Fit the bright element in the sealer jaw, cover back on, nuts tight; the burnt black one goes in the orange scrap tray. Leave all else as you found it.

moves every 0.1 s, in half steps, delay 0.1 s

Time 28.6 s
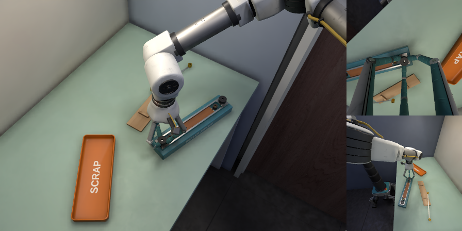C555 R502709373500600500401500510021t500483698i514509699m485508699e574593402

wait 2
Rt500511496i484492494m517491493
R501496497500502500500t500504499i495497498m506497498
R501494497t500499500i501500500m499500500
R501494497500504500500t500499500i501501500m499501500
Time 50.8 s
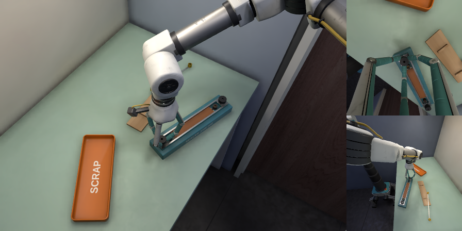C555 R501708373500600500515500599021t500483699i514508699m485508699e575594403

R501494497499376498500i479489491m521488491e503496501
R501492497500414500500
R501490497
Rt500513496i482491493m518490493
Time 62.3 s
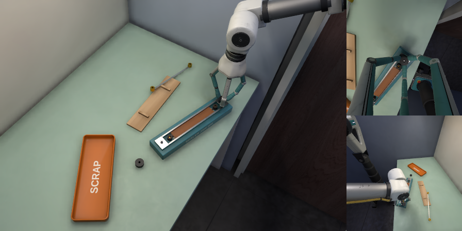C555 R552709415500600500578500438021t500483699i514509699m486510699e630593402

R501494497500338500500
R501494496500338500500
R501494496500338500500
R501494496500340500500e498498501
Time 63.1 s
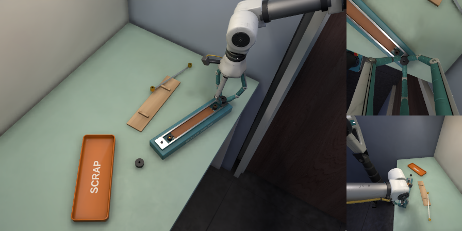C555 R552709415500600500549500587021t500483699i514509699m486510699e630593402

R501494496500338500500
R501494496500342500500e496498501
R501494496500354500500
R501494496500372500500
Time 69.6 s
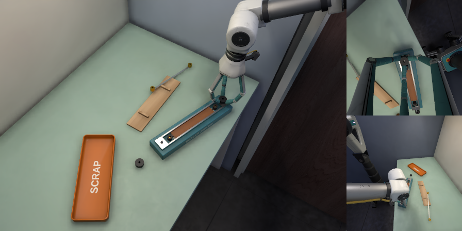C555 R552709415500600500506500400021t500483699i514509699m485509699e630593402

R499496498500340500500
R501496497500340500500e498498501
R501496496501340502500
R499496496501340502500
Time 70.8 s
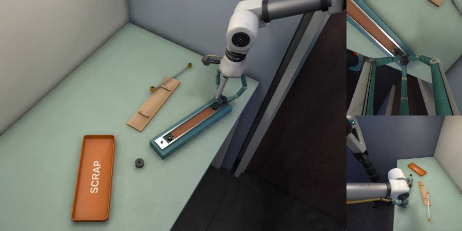C555 R552709415500600500548500588021t500483699i514509699m485509699e630593402

R501496496500340500500
R501496496500342500500
R501496496500354500500e499494503
R501496497500374500500
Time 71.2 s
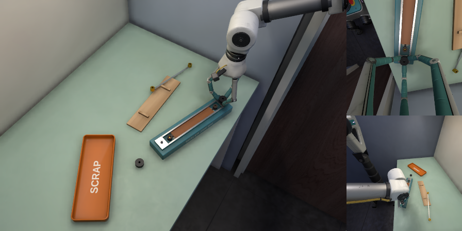C555 R552709415500600500465500594021t500483699i514509699m485509699e630593402

R501496497500412500500
hold
Rt500510497i488489495m513493495
hold
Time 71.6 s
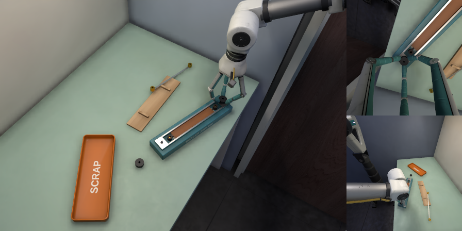C555 R552709415500600500421500561021t500483699i514509699m485509699e630592402

hold
hold
Rt500507498i490492496m510494497
Rt500503499i497497499m503498499
R501494496500502500500t500499500i501500500m499500500
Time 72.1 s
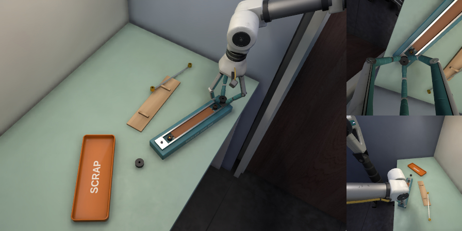C555 R552708415500600500419500559022t500483699i515509699m485509699e630592402

Rt500499500i501501500m499501500
R499496496500504500500t500498500i501501500m499501500
R499496498500514500500t500498500i502501500m498501500
R499496498500554500500t500495500i505502500m496502500
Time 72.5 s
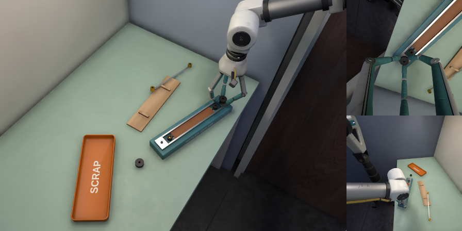C555 R552708415500600500420500560027t500480699i516510699m483510699e630592402

R501496497500598500500i505502500
R501498497500632500500
R501498497500650500500t500499500
R501498496500658500500m499500500
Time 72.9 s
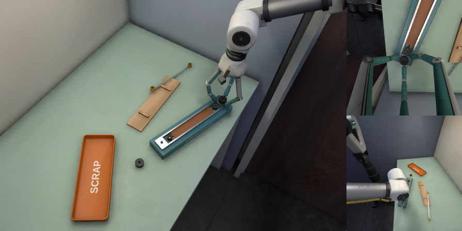C555 R552708415500600500459500591036t500476699i521512700m479512699e630593402

R501498496500660500500
R501496497502660499500e498500501
R501496497500662500500t500499500
R501498497500662500500
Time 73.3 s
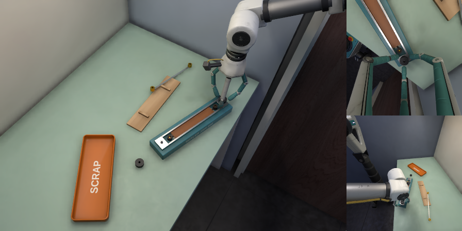C555 R552708415500600500542500591037t500476699i522512700m478512699e630593402

R501498497500662500500
R501498497500662500500
R499496498500660500500e494500502
R499498496500660500500
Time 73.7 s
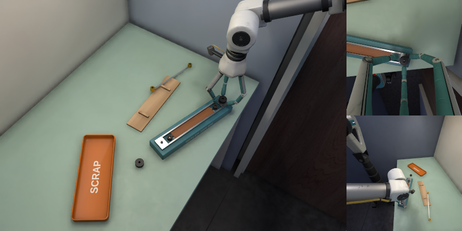C555 R552708415500600500597500526038t500475699i522512700m478512699e630593402

R501498496502660499500
R501498496502662499500
R501498497500662500500
R499496498500662500500
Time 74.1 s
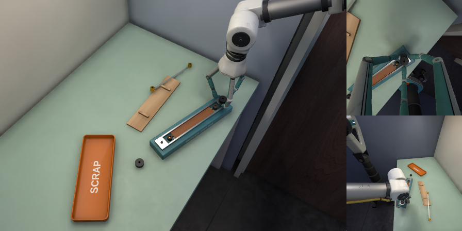C555 R552708415500600500582500443038t500475699i522512700m478512699e630593402

R501496497500662500500e496500501
R501498496500662500500
R499496496500662500500
R501498496500660500500
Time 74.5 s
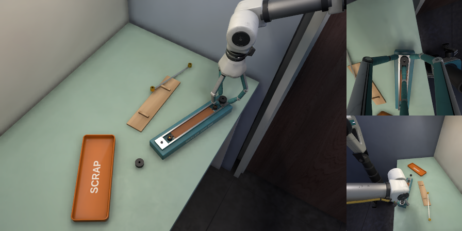C555 R552708415500600500510500400038t500475699i522512700m478512699e630593402

R501498497500660500500
R501498497500660500500
R501496497500660500500e496500501
R501496497500648500500
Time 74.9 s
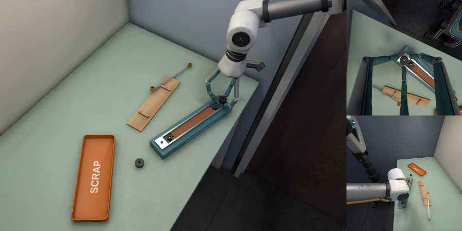C555 R552708415500600500431500428038t500475699i522512700m478512699e630594402

R501498497500628500500
R499496498500588500500
hold
hold
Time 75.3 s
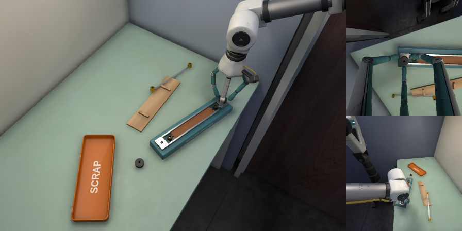C555 R552708415500600500401500484038t500475699i522512700m478512699e630593402

hold
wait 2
R501498496t500501500i497499500m502499500
R501498496502498499500t500504500i495498500m504498500
R501500496502496499500
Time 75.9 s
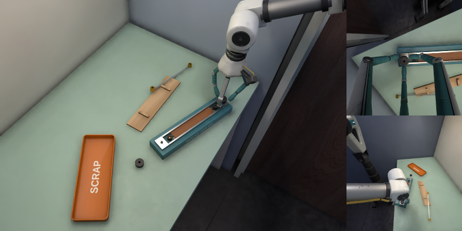C555 R552708415500600500401500489037t500475699i521512700m478512699e630593402

R501498497500492500500t500504500i496497500m504498500
R501498497500488500500t500504500i496497500m504498500
R501498497500478500500i496497500m504498500
R501498497500442500500t500503501i499500500m500501500
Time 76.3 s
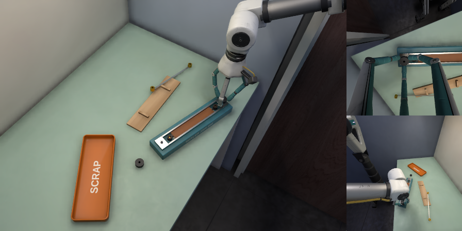C555 R552709415500600500401500486026t500480699i516509700m483510699e630593402

R501498497500400500500t500501500i496497499m503498499
R501498497500366500500t500507497i488492495m511494496
R501498497500350500500t500513495i482487492m518489493e499494503
R501496497500344500500t500510496i486489494m514492495
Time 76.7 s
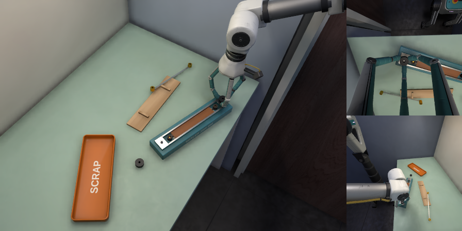C555 R552709415500600500416500446023t500482699i514510700m485509699e630594402

R499496498500342500500t500511496i485487493m515491494
R499496498500340500500t500512496i484486493m517491494
R499496498500340500500t500514496i482485492m519490493
R499496498500340500500i481485492m519489493
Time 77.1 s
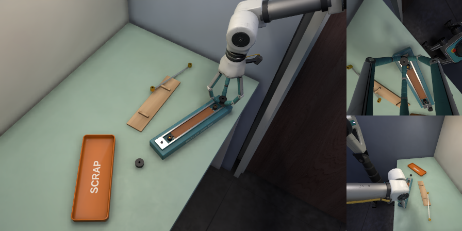C555 R552709415500600500484500401021t500482698i514509699m485509699e630593402

R501496497500340500500t500515495i481485491m518489493
R499496498501340502500
R501496497501340502500e500498500
R501496496501340502500
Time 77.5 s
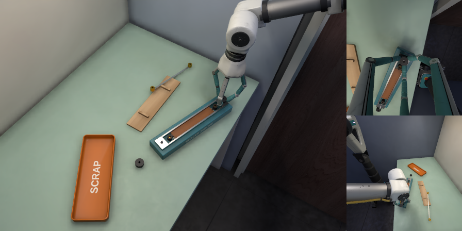C555 R552709415500600500565499424021t500482698i514509699m486509699e630594402

R499496496500340500500
R499496496500340500500
R499496496500340500500
R499496496500340500500i481484491
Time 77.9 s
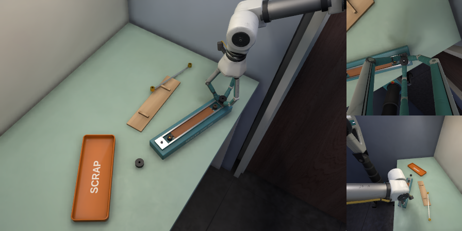C555 R552709415500600500600500499021t500483698i514509699m486509699e630593402

R501494496500340500500e498498501
R501494496500340500500
R500496494500340500500
R500496494500340500500
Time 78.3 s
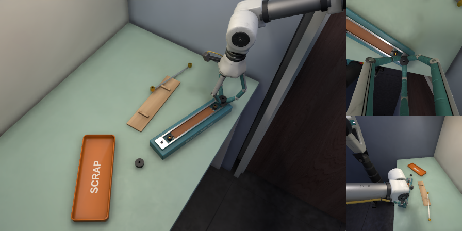C555 R552709415500600500566500575021t500482698i514509699m486509699e630593402

R501496496500340500500
R501494496500340500500
R501496496500342500500i482483491m517488493e501494502
R501496496500354500500
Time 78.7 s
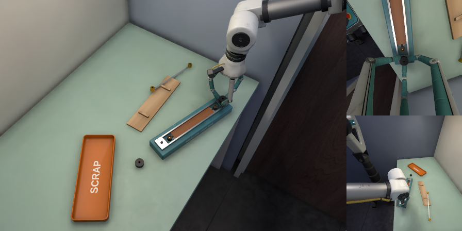C555 R552709415500600501486499599021t500482698i514508699m486509699e630593402

R501496496499374498500
R501496497499412498500
hold
hold
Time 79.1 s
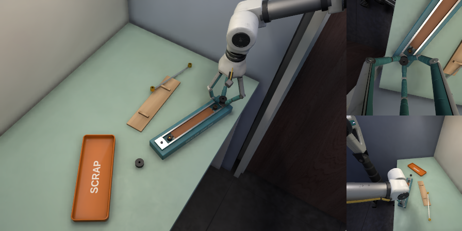C555 R552709415500600500425500566021t500482698i514508699m486508699e630593402

hold
R501496497500498500500
hold
hold
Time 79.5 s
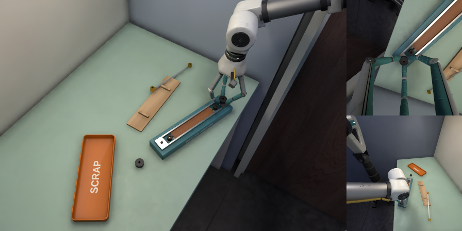C555 R552709415500600500419500559021t500482698i514508699m486508699e630593402

Rt500511497i486487494m512491495
Rt500504499i495496498m504497499
R501494497500502500500t500499500i501500500m499500500
R501494497500504500500t500499500i501501500m499501500
Rt500498500i501501500m498501500
R501496496500514500500t500498500i501501500m498501500
